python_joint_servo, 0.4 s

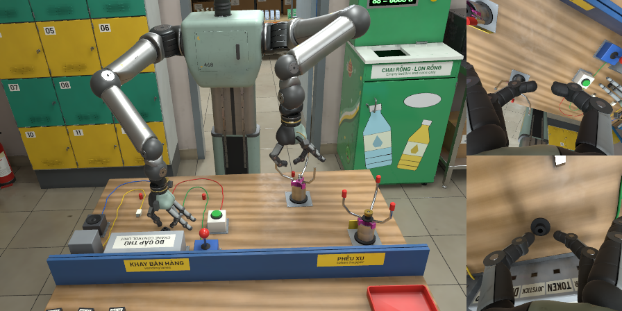R joints 83 26 -124 83 -53 -1 61, 535 -186 41, 0 0 -100, 6 100 0, 28, tips 0 -24 145, 23 99 132, 0 22 147, -23 98 133. L joints 117 41 -124 103 -71 16 -97, 540 259 303, 1 0 -100, 41 -91 0, 19, tips 0 19 129, 23 -101 131, 0 -18 131, -23 -102 129. Torso joints 903. Base. Camera 1646 246 996, -85 -13 -51, -12 99 -5
right.servo_j([1.456, 0.453, -2.158, 1.440, -0.920, -0.026, 1.070])
right.gripper.move(0.028)
right.move_thumb(0.000, -0.024, 0.145)
right.move_index(0.023, 0.099, 0.132)
right.move_middle(0.000, 0.022, 0.147)
right.move_ring(-0.023, 0.098, 0.133)
left.servo_j([2.050, 0.713, -2.157, 1.790, -1.237, 0.281, -1.700])
left.gripper.move(0.019)
left.move_thumb(0.000, 0.019, 0.129)
left.move_index(0.023, -0.101, 0.131)
left.move_middle(0.000, -0.018, 0.131)
left.move_ring(-0.023, -0.102, 0.129)
torso.move(0.903)
base.move(0.000, 0.000, 0.000)

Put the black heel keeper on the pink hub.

right.servo_j([1.448, 0.454, -2.160, 1.432, -0.913, -0.027, 1.062])
right.gripper.move(0.029)
right.move_index(0.023, 0.103, 0.128)
right.move_ring(-0.023, 0.103, 0.129)
left.servo_j([2.049, 0.714, -2.157, 1.789, -1.237, 0.283, -1.703])
left.move_thumb(0.000, 0.020, 0.129)
left.move_index(0.023, -0.103, 0.129)
left.move_ring(-0.023, -0.103, 0.129)
